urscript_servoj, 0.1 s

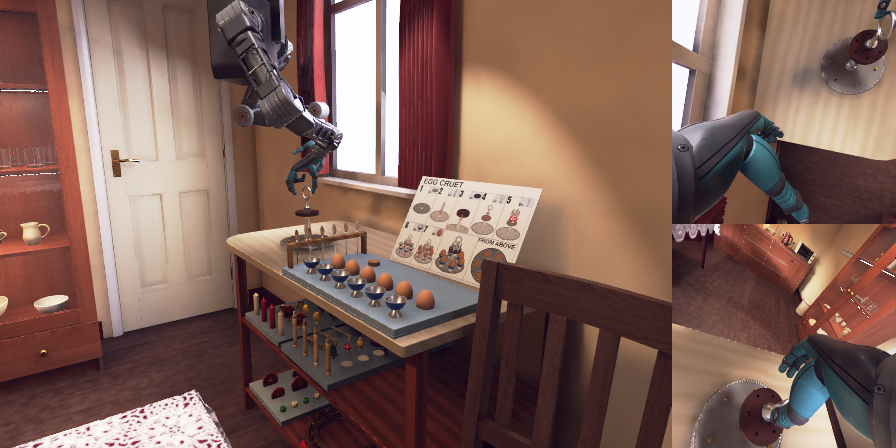R joints 31 27 -84 101 66 -99 -121, 198 -85 206, 0 0 -100, -96 -29 0, 53, tips 10 11 124, 24 79 126, 7 79 125, -10 40 66. L joints -39 19 -7 138 9 -104 12, 143 242 284, -69 11 -71, -71 5 70, 96, tips 15 12 123, 21 -106 124, 4 -106 125, -13 -107 122. Torso joints 715. Base. Camera 530 -1706 436, -13 97 -21, 99 13 -1
servoj([0.5410, 0.4709, -1.4703, 1.7628, 1.1534, -1.7227, -2.1086]) # right
rq_move(114) # right
set_thumb([0.010, 0.011, 0.124]) # right
set_index([0.024, 0.079, 0.126]) # right
set_middle([0.007, 0.079, 0.125]) # right
set_ring([-0.010, 0.040, 0.066]) # right
servoj([-0.6799, 0.3250, -0.1243, 2.4081, 0.1598, -1.8185, 0.2126]) # left
rq_move(0) # left
set_thumb([0.015, 0.012, 0.123]) # left
set_index([0.021, -0.106, 0.124]) # left
set_middle([0.004, -0.106, 0.125]) # left
set_ring([-0.013, -0.107, 0.122]) # left
set_torso([0.715])
set_base([0.000, 0.000, 0.0000])

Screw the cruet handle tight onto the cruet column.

servoj([0.5599, 0.4609, -1.5045, 1.7617, 1.1363, -1.7500, -2.1690]) # right
rq_move(134) # right
set_thumb([0.015, 0.012, 0.125]) # right
set_index([0.024, 0.069, 0.126]) # right
set_middle([0.007, 0.069, 0.125]) # right
